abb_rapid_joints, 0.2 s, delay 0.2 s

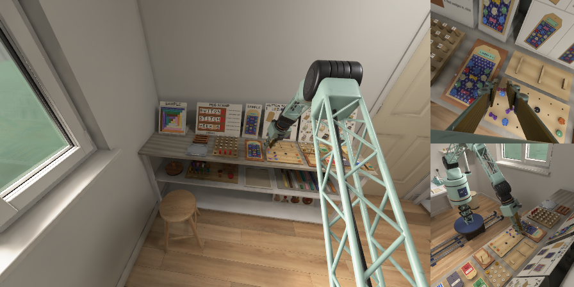R joints 5 61 72 18 26 -36, 1112 -42 68, 36 11 -93, 28 -96 0, 27. Torso joints 176. Base. Camera 67 222 821, 80 11 -59, 14 -99 0
MoveAbsJ [4.7,61.5,72.4,18.2,26.5,-36.1], vmax, fine, tool0;
g_MoveTo 27.1;
Set_torso [176.1];
Set_base [0.0,0.0,0.0];

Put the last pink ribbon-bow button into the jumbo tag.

MoveAbsJ [-1.6,63.7,67.0,2.1,26.2,-5.1], vmax, fine, tool0;
g_MoveTo 22.5;
Set_base [0.0,-0.1,0.0];
